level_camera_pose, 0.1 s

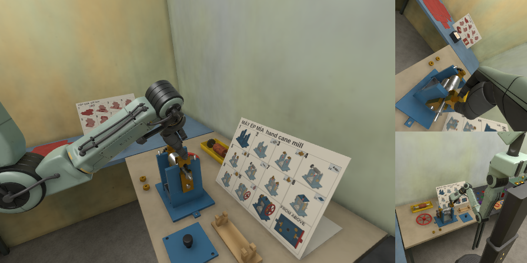R -86 323 597, 30 94 16, -43 -2 90, 1, tips 19 41 148, 22 70 150, 8 54 76, -13 52 67. Base. Camera 553, -4 38 92, 99 10 0
R478581399530594516457498590001t500500500i500500500m500500500r500500500 B500500500

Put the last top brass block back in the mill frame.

R478581399531593517458497591000t501513496i502487495
